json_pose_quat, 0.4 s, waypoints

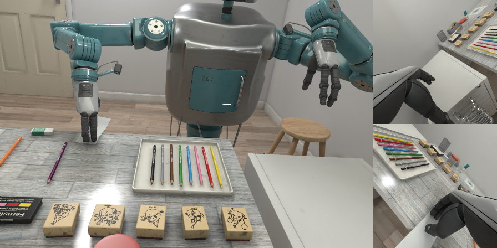R 521 -386 17, -11 -2 -99, 98 15 -11, 23, tips 14 28 125, 21 66 126, 4 66 125. L 510 200 167, 0 0 -100, -100 0 0, 96, tips 15 12 123, 21 -106 124, 4 -106 125. Camera 1203 -201 380, -90 9 -42, 5 99 9
{"right": {"position": [0.521, -0.386, 0.017], "rotation": [0.035, -0.652, -0.756, 0.041], "gripper": 0.023, "thumb": [0.014, 0.028, 0.125], "index": [0.021, 0.066, 0.126], "middle": [0.004, 0.066, 0.125]}, "left": {"position": [0.510, 0.200, 0.167], "rotation": [0.000, 0.707, -0.707, 0.000], "gripper": 0.096, "thumb": [0.015, 0.012, 0.123], "index": [0.021, -0.106, 0.124], "middle": [0.004, -0.106, 0.125]}}

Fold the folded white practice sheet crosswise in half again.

{"right": {"position": [0.500, -0.389, 0.014], "rotation": [0.040, -0.660, -0.749, 0.043], "gripper": 0.025, "thumb": [0.015, 0.027, 0.124], "index": [0.021, 0.067, 0.126], "middle": [0.005, 0.067, 0.125]}, "left": {"position": [0.510, 0.200, 0.166]}}
